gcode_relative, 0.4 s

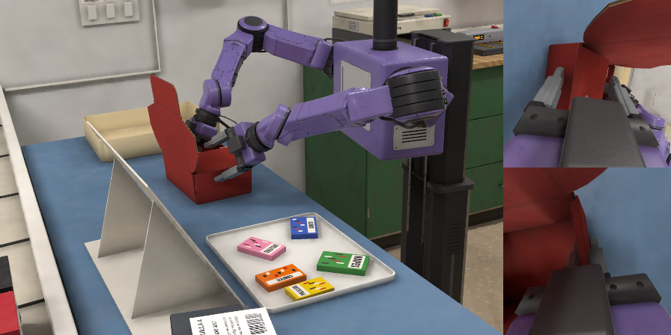R 566 -104 909, 48 11 -87, 22 -97 0, 14. L 518 103 981, 65 -57 -51, 13 -57 81, 75. Base. Camera 749 1532 1481, -20 -92 -34, -97 23 -5

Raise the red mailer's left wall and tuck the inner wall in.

T1 G91 G1 X0.0 Y0.0 Z0.0 A0.0 B0.0 C0.0 S11.4
T2 G91 G1 X0.4 Y-1.9 Z-1.6 A2.8 B1.0 C0.0 S53.2
